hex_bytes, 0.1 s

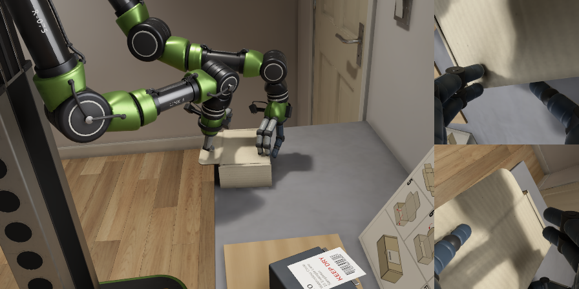R -44 525 1048, 6 70 71, 45 -65 60, 79, tips 0 -48 145, 12 48 147, -12 48 147. L 98 574 1006, -26 83 -49, 48 55 68, 50, tips 0 34 146, 12 -33 147, -12 -33 146. Base. Camera 1423, -4 47 88, 100 9 0

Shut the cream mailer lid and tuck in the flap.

8237CE8427D27DB84F5C58008008008008008008008008008008008008008008009AC800800800800800800800800800800800800
